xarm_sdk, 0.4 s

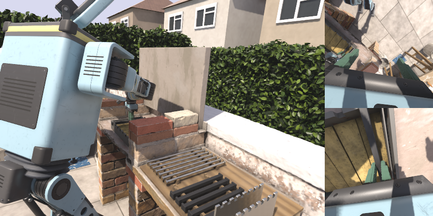R 565 7 58, 0 0 -100, 57 82 0, 14. L 342 308 400, 0 0 -100, 0 100 0, 110. Base. Camera -538 -707 506, 89 39 -26, 41 -91 5
right.set_servo_cartesian([564.7, 6.7, 58.3, 179.9, 0.0, 145.5])
right.set_gripper_position(105)
left.set_servo_cartesian([341.9, 308.1, 400.2, -180.0, -0.1, -179.9])
left.set_gripper_position(850)
base.move(0.0, 0.0, 0.0)

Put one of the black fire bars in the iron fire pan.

right.set_servo_cartesian([564.6, 6.6, 58.3, 179.8, -0.1, 145.6])
right.set_gripper_position(197)
left.set_servo_cartesian([341.8, 308.1, 400.1, -180.0, -0.1, -179.9])
